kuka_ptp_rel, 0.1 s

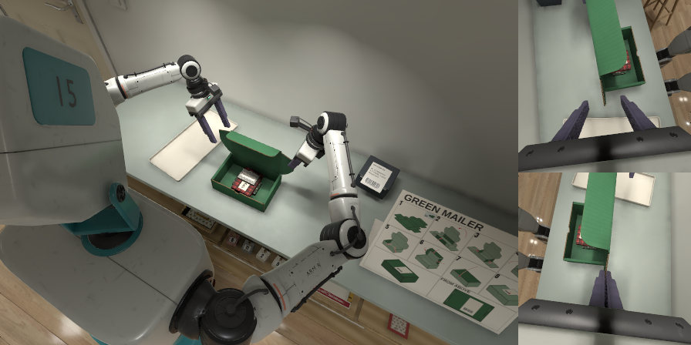R joints 74 27 -60 67 83 -92 -54, 585 -133 961, 2 33 -94, 100 -1 2, 2. L joints 86 34 -84 69 101 -81 -57, 579 161 962, 1 -32 -95, -100 1 -2, 75. Torso joints 387. Base. Camera 9 -316 1776, 49 27 -83, 50 -87 2

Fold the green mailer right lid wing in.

R: GRIP(0.1)
L: GRIP(35.1)
